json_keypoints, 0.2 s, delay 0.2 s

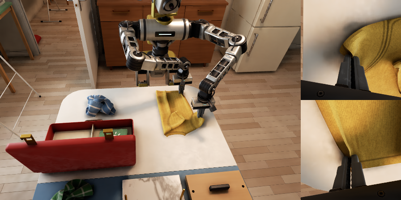R 281 101 17, 0 7 -100, 0 -100 -7, 4. L 498 158 25, 0 4 -100, -1 -100 -4, 3. Base. Camera 1215 -224 841, -72 10 -68, 11 99 3
{"right": {"points": [280.9, 93.2, 136.5, 280.6, 113.2, 17.5, 280.7, 88.8, 15.9]}, "left": {"points": [497.8, 153.3, 145.4, 497.6, 146.5, 25.0, 497.8, 169.7, 25.9]}, "base": [0.0, 0.0, 0.000]}

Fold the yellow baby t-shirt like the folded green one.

{"right": {"points": [281.5, 68.6, 144.8, 281.0, 105.9, 30.0, 281.0, 80.7, 24.7]}, "left": {"points": [498.0, 122.4, 174.3, 497.7, 126.4, 53.9, 497.8, 147.4, 56.5]}, "base": [-0.1, 0.0, 0.000]}
